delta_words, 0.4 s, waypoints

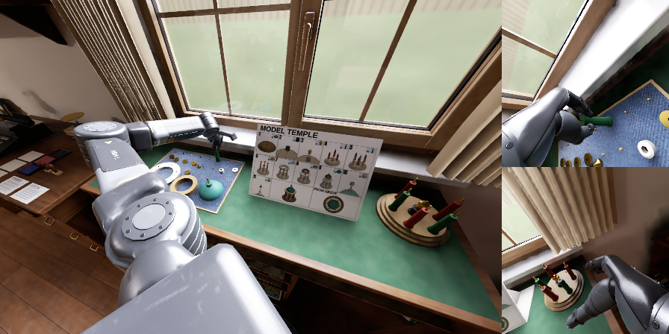R 606 386 116, -47 60 65, 83 4 56, 96, tips 15 -12 123, 21 106 124, 4 106 125, -13 107 122, -28 104 102. L -197 490 670, -30 95 6, -21 0 -98, 11, tips 15 -32 124, 24 -57 125, 6 -58 125, -10 -40 61, -21 -40 55. Base. Head 54 41. Camera 584, -3 68 73, 100 5 0

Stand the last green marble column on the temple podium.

R right 0 tipaway 0 L right 2 up 26 near 3 close 11t502483495i498509496m500509496r500500497l500499497 B500500500
